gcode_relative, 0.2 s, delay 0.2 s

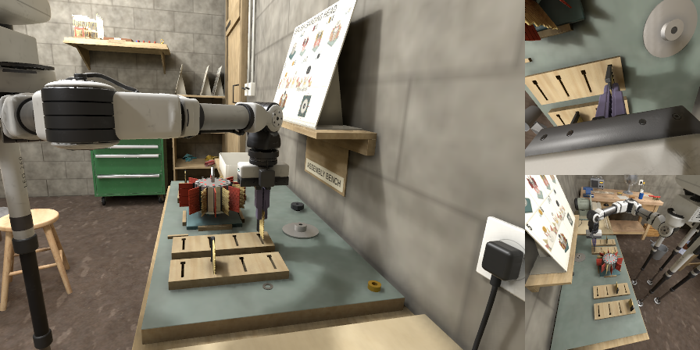R 753 -70 111, 0 -1 -100, 100 8 0, 2. Base. Camera 632 -762 377, 17 96 -24, 99 -16 3

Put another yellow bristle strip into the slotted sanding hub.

G91 G1 X-7.4 Y36.1 Z37.8 A-0.3 B-1.8 C18.9 S0.0
